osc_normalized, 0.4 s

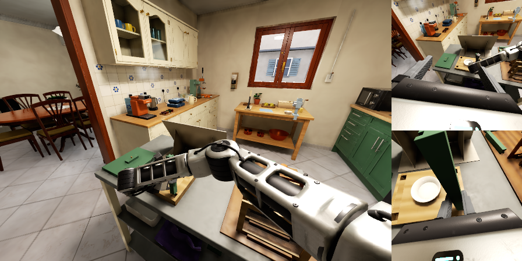R 562 -121 116, 40 -68 -61, -78 -60 15, 23. L 370 190 473, 81 -50 -30, -58 -75 -33, 110. Base. Head -24 24. Camera 124 -38 538, 83 -38 -40, -41 -91 0

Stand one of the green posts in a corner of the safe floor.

[-0.001, 0.001, -0.037, -0.007, 0.003, 0.001, 1.00, 0.000, 0.000, 0.000, 0.000, 0.000, 0.000, -1.00, 0.000, 0.000, 0.000, 0.000, 0.000]
